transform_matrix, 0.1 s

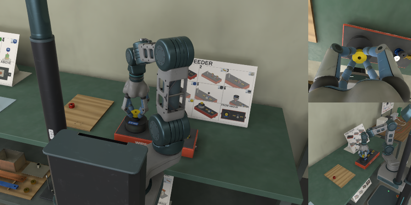R 400 85 130, 0 0 -100, -55 -84 0, 34, tips 0 -26 156, 25 0 157, 0 26 157, -27 0 157. Base. Camera -602 -228 816, 83 19 -52, 25 -97 5
matrix: 0.837 -0.548 -0.001 0.400 -0.548 -0.837 -0.001 0.085 0.000 0.001 -1.000 0.130; gripper: 0.034; thumb: 0.000 -0.026 0.156; index: 0.025 0.000 0.157; middle: 0.000 0.026 0.157; ring: -0.027 0.000 0.157
base: 0.000 0.000 0.000

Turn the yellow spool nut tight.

matrix: 0.836 -0.548 0.000 0.401 -0.548 -0.836 0.000 0.085 0.000 0.000 -1.000 0.132; gripper: 0.033; thumb: 0.000 -0.027 0.156; index: 0.027 0.000 0.157; middle: 0.000 0.028 0.157; ring: -0.028 0.000 0.157
